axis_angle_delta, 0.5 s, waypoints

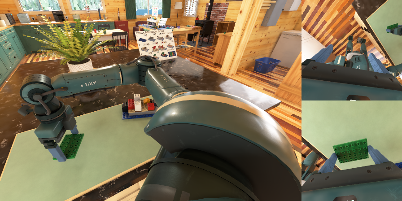R 439 -213 86, 0 0 -100, 52 -85 0, 95. L 312 164 487, 0 0 -100, 0 -100 0, 110. Base. Head -64 35. Camera 68 -78 459, 36 -73 -57, -90 -44 0

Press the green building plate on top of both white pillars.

right position: -2.1 -11.5 3.6; rotation: 0.64 -0.63 -0.45 0.2; gripper: 8.5
left position: 0.0 0.0 0.0
base: 0.0 0.0 0.0
head: 0.7 -0.1
